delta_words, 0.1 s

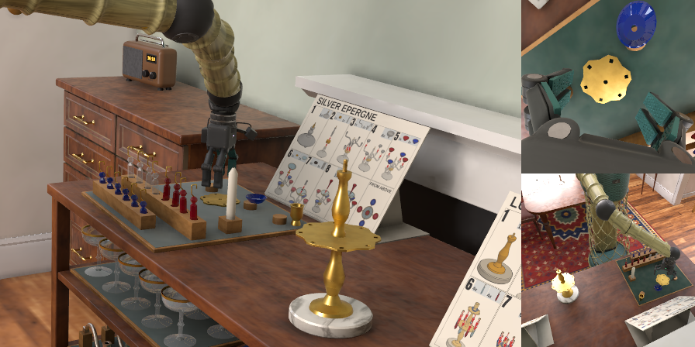R -63 592 2088, -1 100 -1, -25 -1 -97, 108. Base. Camera 657, 2 26 96, 100 -7 0

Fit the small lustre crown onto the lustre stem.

R right 3 down 14 away 3 ccw 1 B500500500
